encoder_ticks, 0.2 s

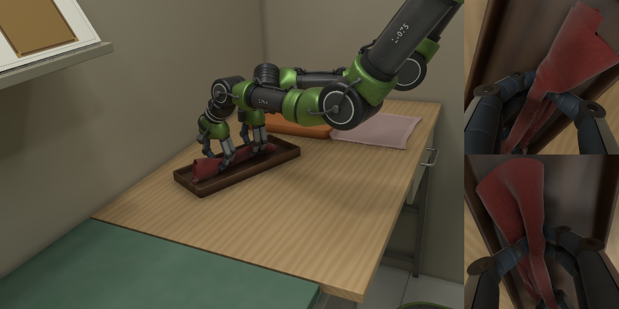R joints -24 24 70 -31 -67 -124, 640 -25 35, 3 4 -100, -90 43 -1, 3, tips 0 -14 144, 12 6 146, -12 5 147. L joints -13 29 63 -8 -54 -163, 690 85 33, -2 -5 -100, 100 0 -2, 0, tips 0 5 144, 12 -9 145, -12 -11 146. Torso joints 656. Base. Camera 37 1024 593, 49 -76 -42, -86 -50 -10
1774,2325,2841,1697,1288,638,3,0,-14,144,12,6,146,-12,5,147,1900,2373,2768,1961,1439,189,0,0,5,144,12,-9,145,-12,-11,146,656,0,0,2048

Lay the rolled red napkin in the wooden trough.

1770,2321,2841,1697,1288,642,0,0,-12,143,12,2,145,-12,-1,145,1900,2366,2772,1958,1438,194,0,0,3,143,12,-7,144,-12,-8,145,656,0,0,2048
